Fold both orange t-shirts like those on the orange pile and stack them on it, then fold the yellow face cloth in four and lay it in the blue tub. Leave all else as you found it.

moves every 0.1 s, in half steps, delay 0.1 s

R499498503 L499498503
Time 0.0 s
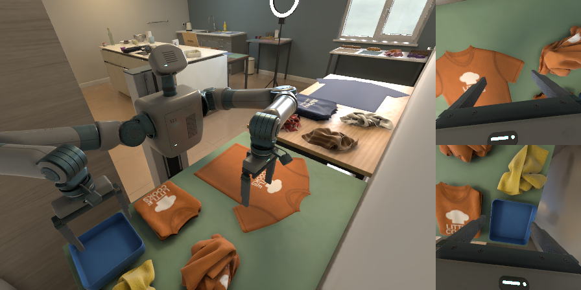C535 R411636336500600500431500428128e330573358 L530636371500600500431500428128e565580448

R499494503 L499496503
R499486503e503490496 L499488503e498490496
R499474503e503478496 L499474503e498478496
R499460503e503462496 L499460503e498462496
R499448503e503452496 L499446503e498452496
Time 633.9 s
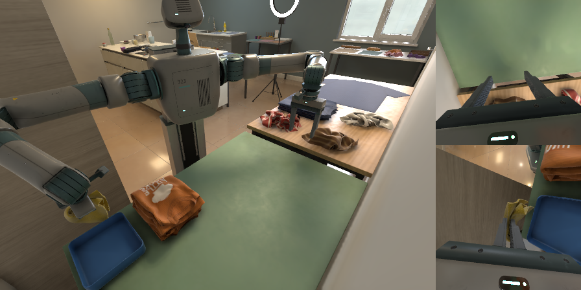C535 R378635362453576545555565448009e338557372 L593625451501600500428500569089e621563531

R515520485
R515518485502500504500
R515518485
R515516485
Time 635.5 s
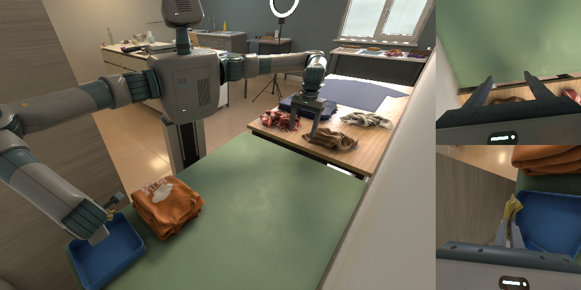C535 R388646351450572547552569450009e357555357 L593625451501600500428500569089e621563531

R515514482
R515512482499500498500
R517512481
R517514481496500497500
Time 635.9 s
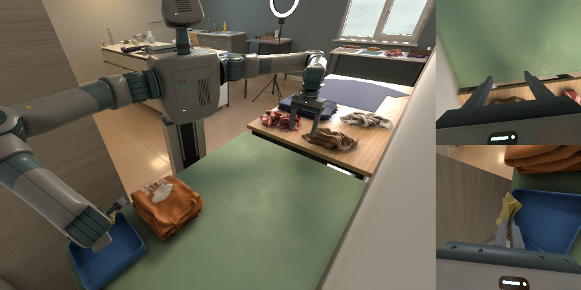C535 R391648348450573548552569450009e361556355 L593625451501600500428500569089e621563531

R517514481
R515512482
R515510485499500498500
R511508487499500498500
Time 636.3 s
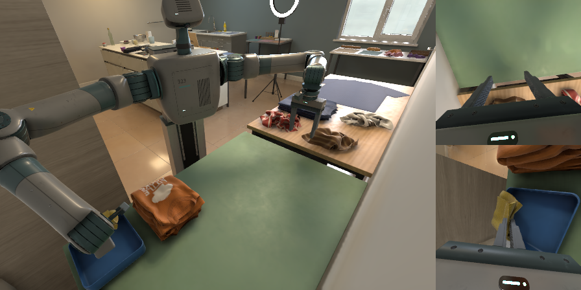C535 R393651345451574547553568449009e365557353 L593625451501600500428500569089e621563531

hold
hold
R500500500
hold
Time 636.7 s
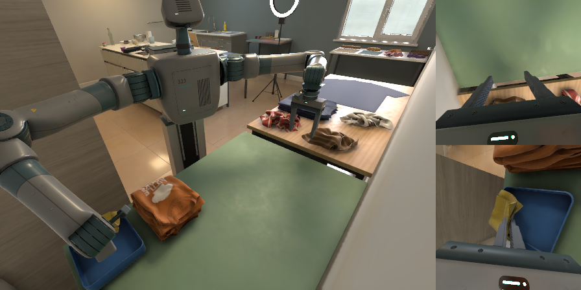C535 R395652343451574546553567449009e366558352 L593625451501600500428500569089e621563531

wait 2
R502500499
R503502496499500498500
R507506492
R509508488496500497500
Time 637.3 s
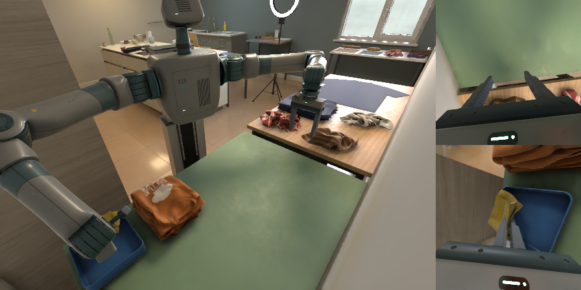C535 R395652343452574546554567448009e367558352 L593625451501600500428500569089e621563531

R510510485495500496500
R510510485495500496500e504514498
R510512485495500496500e505514497
R510512485495500496500e507514496
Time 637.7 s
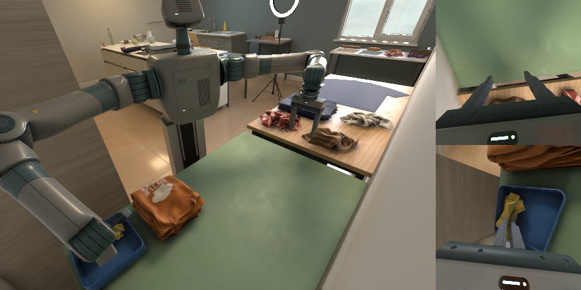C535 R397654340453576545555565447009e368559352 L593625451501600500428500569089e621563531

R510512485495500496500
R513512486494500494500
R511512487493500492500
R511512487491500491500
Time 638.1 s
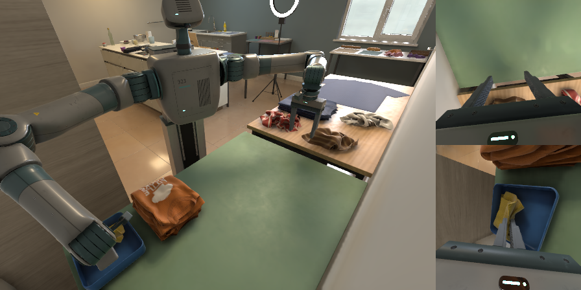C535 R399656338455579543557562446009e368560351 L593625451501600500428500569089e621563531

R509512488491500491500
R511514487491500491500
R511514487491500491500
R511514487490500490500
